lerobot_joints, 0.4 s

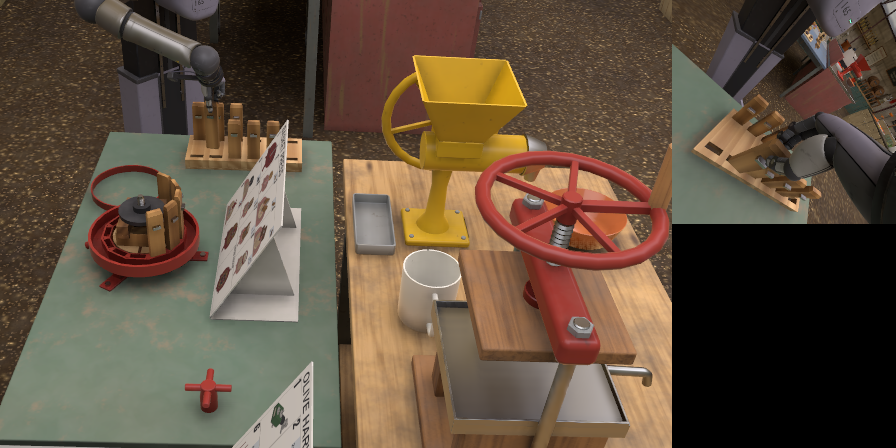R joints 106 64 57 100 -48 -77 -104, 392 -203 196, 0 0 -100, -60 80 0, 10, tips 13 26 104, 20 49 105, 5 48 105, -8 34 54. Torso joints 828. Base. Camera 1844 -1363 1225, -52 61 -60, 73 68 6
{"j1.pos": 106.4, "j2.pos": 64.2, "j3.pos": 57.1, "j4.pos": 100.4, "j5.pos": -48.3, "j6.pos": -76.8, "j7.pos": -104.1, "grip.pos": 12, "thumb_x.pos": 13.0, "thumb_y.pos": 26.5, "thumb_z.pos": 104.3, "index_x.pos": 19.9, "index_y.pos": 49.1, "index_z.pos": 104.8, "middle_x.pos": 5.1, "middle_y.pos": 48.4, "middle_z.pos": 105.3, "ring_x.pos": -8.4, "ring_y.pos": 33.8, "ring_z.pos": 53.6, "t1.pos": 827.8, "forward.pos": 0.0, "left.pos": 0.0, "turn_left.pos": 0.0}

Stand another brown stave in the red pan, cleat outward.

{"j1.pos": 115.9, "j2.pos": 82.7, "j3.pos": 55.6, "j4.pos": 98.0, "j5.pos": -53.4, "j6.pos": -64.9, "j7.pos": -70.2, "grip.pos": 8, "thumb_x.pos": 12.9, "thumb_y.pos": 28.6, "thumb_z.pos": 104.4, "index_x.pos": 19.6, "index_y.pos": 48.8, "index_z.pos": 105.0, "middle_x.pos": 5.0, "middle_y.pos": 46.8, "middle_z.pos": 104.5, "ring_x.pos": -8.4, "ring_y.pos": 33.8, "ring_z.pos": 54.0, "t1.pos": 828.2, "forward.pos": -0.1, "left.pos": 0.1, "turn_left.pos": 0.0}
